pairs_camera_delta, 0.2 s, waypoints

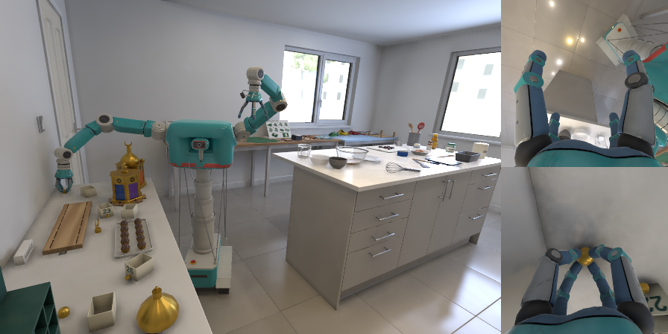R -1079 132 1447, -14 97 21, 96 18 -23, 18, tips 0 -15 123, 17 0 122, 0 16 123, -14 0 122. L 15 -265 1316, -4 96 27, -100 -3 -6, 126, tips 0 73 123, 73 0 123, 0 -73 123, -73 0 123. Base. Camera 577, 4 -96 -27

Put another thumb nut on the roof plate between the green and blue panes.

R: position x=+10 y=+1 z=+6 rotation rx=+0.2 ry=+0.0 rz=-0.2 grip=-15 thumb thumb_x=+0 thumb_y=+6 thumb_z=-3 index index_x=-7 index_y=+0 index_z=-3 middle middle_x=+0 middle_y=-9 middle_z=-4 ring ring_x=+6 ring_y=+0 ring_z=-3 | L: position x=+0 y=+0 z=+0
